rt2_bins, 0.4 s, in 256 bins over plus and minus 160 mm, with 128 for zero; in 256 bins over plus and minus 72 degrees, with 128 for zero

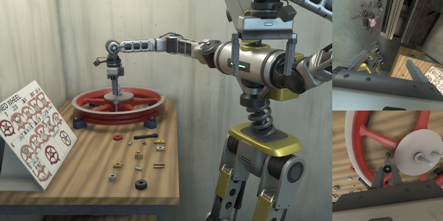R 343 -594 156, 0 0 -100, -50 -86 0, 21. L 340 350 433, 0 0 -100, 89 -46 0, 110. Base. Camera 930 961 616, -46 -83 -32, -87 49 -1

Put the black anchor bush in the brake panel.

0 128 128 123 128 128 128 255 128 128 128 128 128 128 0 128 128 128
